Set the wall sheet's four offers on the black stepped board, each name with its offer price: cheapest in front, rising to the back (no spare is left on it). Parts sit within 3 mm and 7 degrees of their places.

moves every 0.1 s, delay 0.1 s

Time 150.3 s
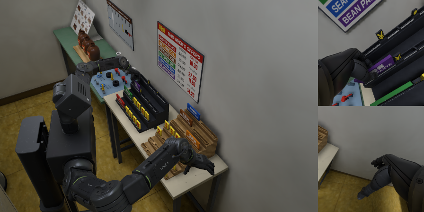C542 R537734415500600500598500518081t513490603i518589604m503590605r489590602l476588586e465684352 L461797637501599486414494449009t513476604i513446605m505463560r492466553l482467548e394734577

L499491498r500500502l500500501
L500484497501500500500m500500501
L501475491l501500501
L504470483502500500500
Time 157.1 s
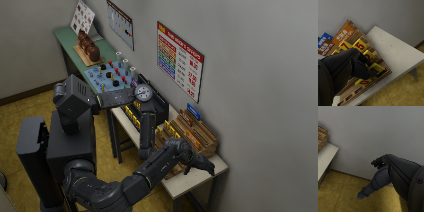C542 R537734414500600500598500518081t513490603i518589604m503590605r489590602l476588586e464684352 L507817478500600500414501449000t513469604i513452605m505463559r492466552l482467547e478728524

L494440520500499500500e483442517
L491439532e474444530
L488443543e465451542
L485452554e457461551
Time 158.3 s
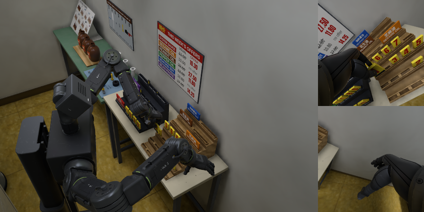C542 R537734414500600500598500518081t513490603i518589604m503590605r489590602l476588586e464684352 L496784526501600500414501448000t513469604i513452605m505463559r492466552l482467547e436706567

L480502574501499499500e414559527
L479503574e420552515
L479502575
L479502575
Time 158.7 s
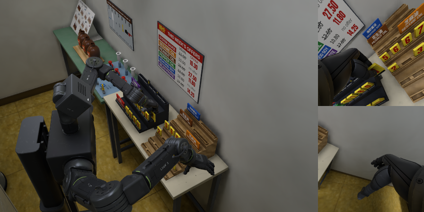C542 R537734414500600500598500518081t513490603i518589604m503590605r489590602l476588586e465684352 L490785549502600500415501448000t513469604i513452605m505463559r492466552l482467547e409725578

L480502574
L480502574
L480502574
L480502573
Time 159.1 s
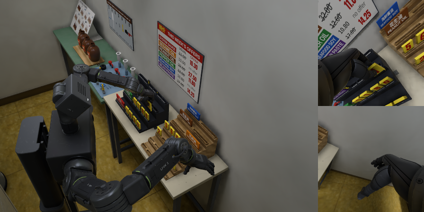C542 R537734414500600500598500518081t513490603i518589604m503590605r489590602l476588586e465684352 L484785573502600500415502448000t513469604i513452605m505463559r492466552l482467547e390735577

L481501573
L481501571
L482502568
L484505559
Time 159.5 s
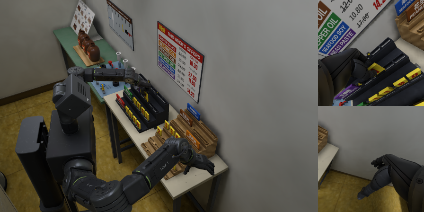C542 R537734415500600500598500518081t513490603i518589604m503590605r489590602l476588586e465684352 L478786596502600500415501448000t513469604i513452605m505463559r492466552l482467547e383738575

L487508548
L491511533
L494512521
L497510511
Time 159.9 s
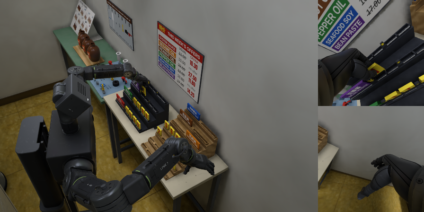C542 R537734415500600500598500518081t513490603i518589604m503590605r489590602l476588586e465684352 L475789612502600500415502448000t513469604i513452605m505463559r492466552l482467547e383738575

L498508504
hold
hold
hold
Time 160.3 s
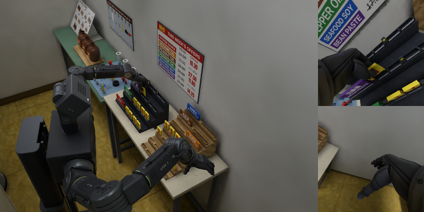C542 R537734415500600500598500518081t513490603i518589604m503590605r489590602l476588586e465684352 L474792614502600501415502447000t513469604i513452605m505463559r492466552l482467547e384737575

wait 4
L500498497
hold
hold
hold
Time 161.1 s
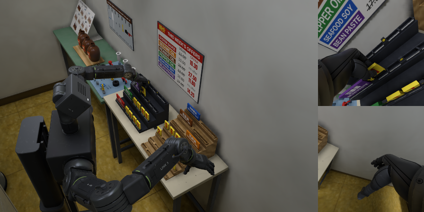C542 R537734415500600500598500518081t513490603i518589604m503590605r489590602l476588586e465684352 L474792613502600501415502447000t513469604i513452605m505463559r492466552l482467547e384737575

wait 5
L499499500500500501500
L499501500500500502500
L499503500
L499505499
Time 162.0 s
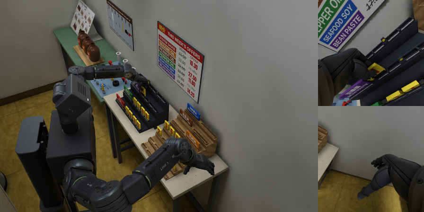C542 R537734415500600500598500518081t513490603i518589604m503590605r489590602l476588586e465684352 L474792613501600501415501447000t513469604i513452605m505463559r492466552l482467547e384737575

L499506499
L499506499
L499506499
L499506499
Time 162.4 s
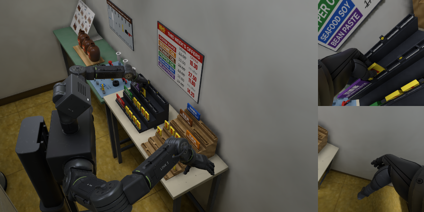C542 R537734415500600500598500518081t513490603i518589604m503590605r489590602l476588586e465684352 L474794613500600501415500447000t513469604i513452605m505463559r492466552l482467547e385737575

L499506499
L499505499
hold
hold
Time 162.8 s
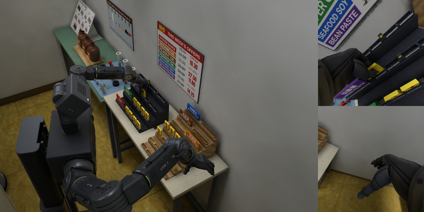C542 R537734415500600500598500518081t513490603i518589604m503590605r489590602l476588586e465684352 L474796613500600501415500447000t513469604i513452605m505463559r492466552l482467547e385737575

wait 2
Lt500499500i500501500
L500498499t501500500i500501500
Lt500501500i500499500
Lt500502500i500498500
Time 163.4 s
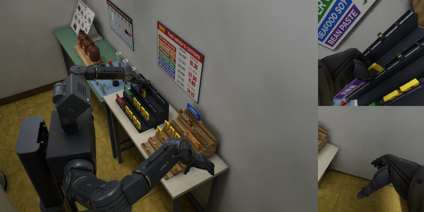C542 R537734415500600500598500518081t513490603i518589604m503590605r489590602l476588586e465684352 L474797613500600501415500447000t513470605i513451606m505463559r492466552l482467547e386737575

Lt500502500i500497500
Lt500503500i500497500
Lt500505500i499495500m500500501r500500501l500500501
Lt500505500m500500502r500500502
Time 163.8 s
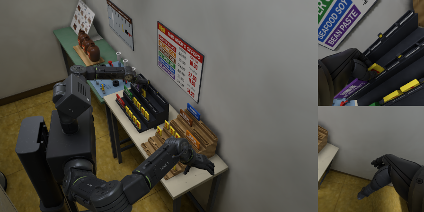C542 R537734415500600500598500518081t513490603i518589604m503590605r489590602l476588586e465684352 L474797613500600501415500447003t513472605i513449605m505463559r492466552l482467547e386737575

hold
Li500498500m500500502r500500502l500500502
L499498498
L499492498m500500501
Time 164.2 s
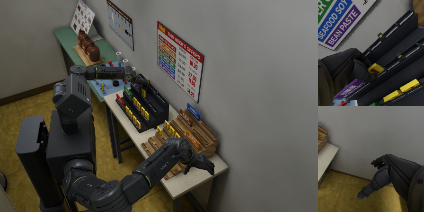C542 R537734415500600500598500518081t513490603i518589604m503590605r489590602l476588586e465684352 L474797613500600501415500447010t513477605i513445605m505463561r492466555l482467549e386737575

L499485498
L501476494
L504471487
L510472474
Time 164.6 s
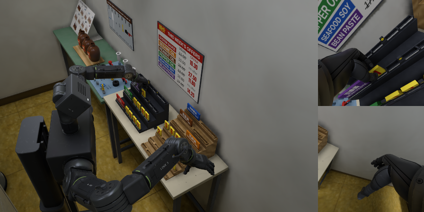C542 R537734415500600500598500518081t513490603i518589604m503590605r489590602l476588586e465684352 L475792613500600501415500447010t513477605i513444605m505463562r492466555l482467550e385737575

L516478460
L522487448
L525496440
L527502435499501500500
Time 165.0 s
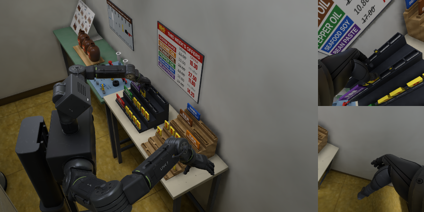C542 R537734415500600500598500518081t513490603i518589604m503590605r489590602l476588586e465684352 L480786600500600501415501447010t513477605i513444605m505463562r492466555l482467550e385736575

L528506433
L528507432
L528508432
L528507433e547486504
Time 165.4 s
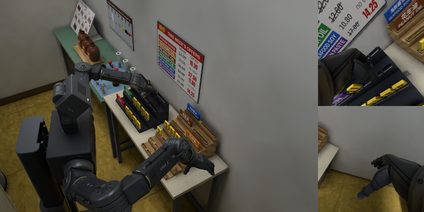C542 R537734415500600500598500518081t513490603i518589604m503590605r489590602l476588586e465684352 L489788580500600501415500448010t513477605i513444605m505463562r492466555l482467550e393733577

Re500498500 L528507433e553483501
L528507433e558482498
L527507433e562483494
L527507433e565485489
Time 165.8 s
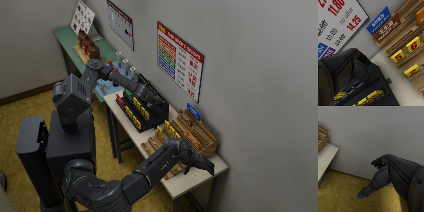C542 R537734414500600500598500518081t513490603i518589604m503590605r489590602l476588586e465683352 L498790559500600501415500448010t513477605i513444605m505463562r492466555l482467550e409728578

L528507433e569487483
L528508432e568491479
L528507432500501499500e569493472
L528507432e567497467
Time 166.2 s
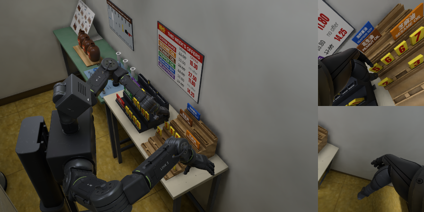C542 R537734414500600500598500518081t513490603i518589604m503590605r489590602l476588586e464684352 L507793538500600501415500448010t513477605i513444605m505463562r492466555l482467550e430724573

L527507433e564499462
L526508436499501500500e559503459
L525509439e554499456
L521511448e545499459
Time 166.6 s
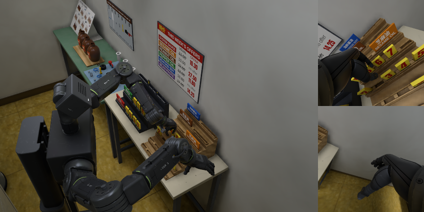C542 R537734414500600500598500518081t513490603i518589604m503590605r489590602l476588586e464684352 L516796517500600501414500449010t513477605i513444605m505463562r492466555l482467550e450723562

L516513459e536498463
L510514472e524502474
L506513483e516507482
L503511491
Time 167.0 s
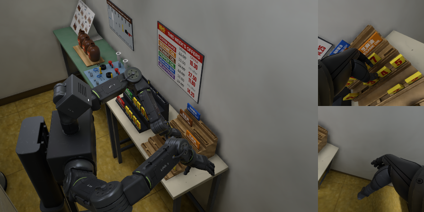C542 R537734414500600500598500518081t513490603i518589604m503590605r489590602l476588586e464684352 L522800504500600500414500449010t513477605i513444605m505463562r492466555l482467550e463723550

L501508496
hold
hold
hold
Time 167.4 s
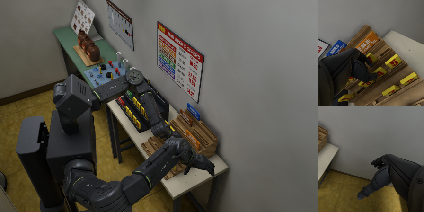C542 R537734414500600500598500518081t513490603i518589604m503590605r489590602l476588586e464684352 L523802502500600500414500449010t513477605i513444605m505463562r492466555l482467550e465725548

hold
hold
L498500501
L498500502
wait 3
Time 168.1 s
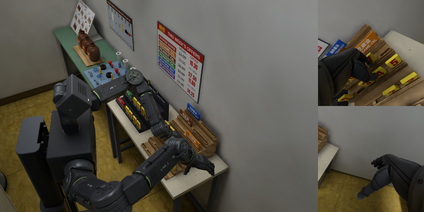C542 R537734414500600500598500518081t513490603i518589604m503590605r489590602l476588586e464684352 L522803503500600500414500449010t513477605i513444605m505463562r492466555l482467550e465725548

hold
L498505501
L498509501
L498515501
L499517501t500497500i500503500
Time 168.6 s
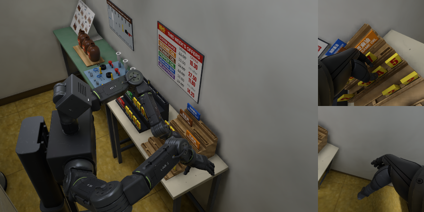C542 R537734414500600500598500518081t513490603i518589604m503590605r489590602l476588586e464684352 L522804503500600500414500449010t513477605i513444605m505463562r492466555l482467550e465726548

L499516501t500495500i500505500
L499513500t500495500i500505500
L499508500t500495500i501506500
Lt500495500i501506500
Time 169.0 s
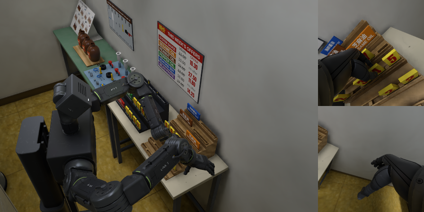C542 R537734414500600500598500518081t513490603i518589604m503590605r489590602l476588586e464684352 L522809503500600500414500449004t513473605i513448606m505463562r492466555l482467550e466729548

Lt500495500i501506500
Lt500495500i500505500
L499500500t500496498i500505498
Lm500500498r500500498l500500498
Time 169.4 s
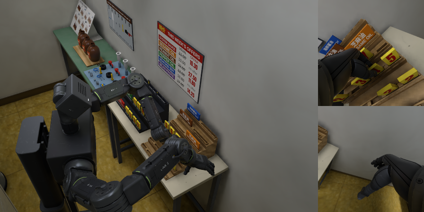C542 R537734414500600500598500518081t513490603i518589604m503590605r489590602l476588586e464684352 L522810503500600500414500449000t513470605i513452607m505463562r492466555l482467550e466730548

hold
Lm500500497r500500498
L499498500
L499492500
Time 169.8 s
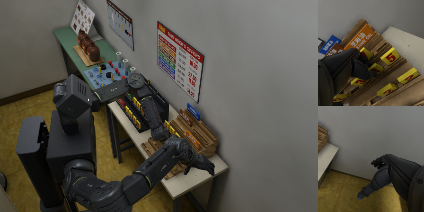C542 R537734414500600500598500518081t513490603i518589604m503590605r489590602l476588586e464684352 L522810503500600500414500449000t513470604i513453606m505463560r492466553l482467548e466730548

L499484501m500500499r500499499l500500499e498489502
L498472502e496482504
L497461504e493476506
L495449509501499499500e487469511
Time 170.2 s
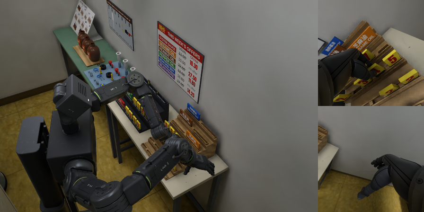C542 R537735414500600500598500518081t513490603i518589604m503590605r489590602l476588586e464684352 L522806503500600500414500449000t512470604i513453605m505463559r492466552l482467547e465727548

L492441516e480458514
L487440528e470457521
L482443538e459463529
L478453549e450477536
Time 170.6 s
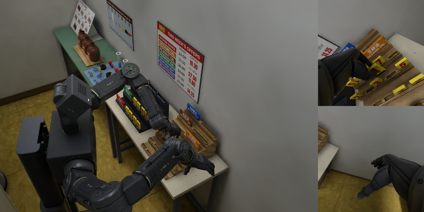C542 R537734414500600500598500518081t513490603i518589604m503590605r489590602l476588586e464684352 L520790507501600501414501448000t512470604i513453605m505463558r492465552l482467547e459716553

L474463557e443489539
L472474563
L471482566500499500500
L470490567
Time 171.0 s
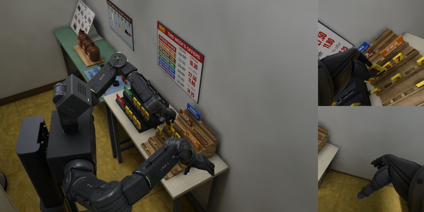C542 R537734414500600500598500518081t513490603i518589604m503590605r489590602l476588586e464684352 L513777524501600501414502448000t512470604i513453605m505463558r492465552l482467547e442710565

L470496568
L469501568
L470504568
L470505568
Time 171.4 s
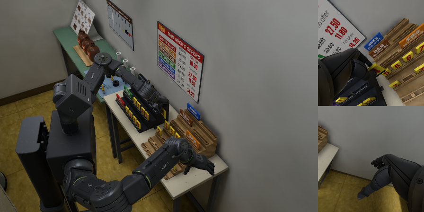C542 R537734414500600500598500518081t513490603i518589604m503590605r489590602l476588586e464684352 L504774546502600500415502448000t512470604i513453605m505463558r492465552l482467547e421718575

L470506568
L470506568501499500500
L470506568
L469507567
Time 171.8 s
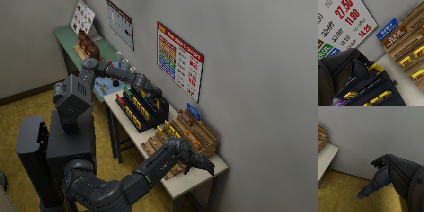C542 R537734414500600500598500518081t513490603i518589604m503590605r489590602l476588586e464684352 L496776567502600500415501448000t512470604i513453605m505463558r492465552l482467547e402728578

L470509567
L471515563
L474520558
L478525547
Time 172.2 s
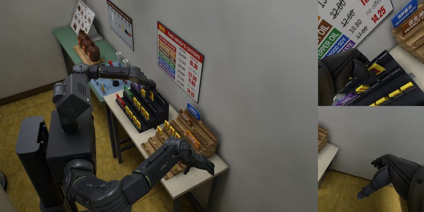C542 R537734414500600500598500518081t513490603i518589604m503590605r489590602l476588586e464684352 L487779589502600500415501447000t512470604i513453605m505463558r492465552l482467547e390735576

L484527534
L489525521
L494520511t501497500
L497514505
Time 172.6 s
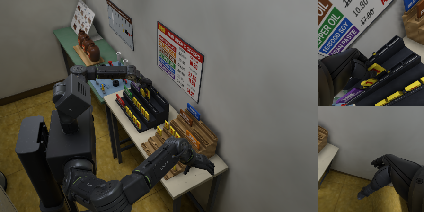C542 R537734415500600500598500518081t513490603i518589604m503590605r489590602l476588586e465684352 L481788602501600500415501447000t512470604i513453605m505463558r492465552l482467547e387737576

L499509501501500499500
L499505500
hold
hold
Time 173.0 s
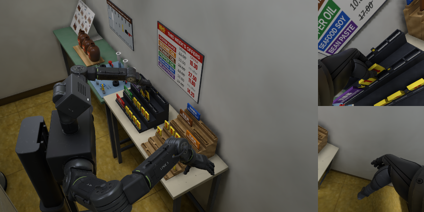C542 R537734415500600500598500518081t513490603i518589604m503590605r489590602l476588586e465684352 L481792603502600501415502447000t513471605i513453605m505463558r492465552l482467547e387737576

hold
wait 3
L500498497
hold
hold
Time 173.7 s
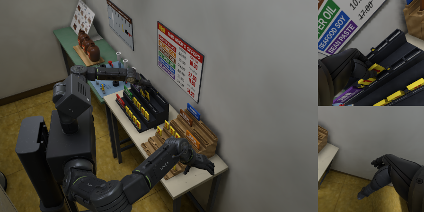C542 R537734415500600500598500518081t513490603i518589604m503590605r489590602l476588586e465684352 L481792603502600501415503447000t513470605i513453605m505463558r492465552l482467547e386737576

hold
L499499499
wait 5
L499499499499500502500
L500499500498500504500
L500499500497500506500
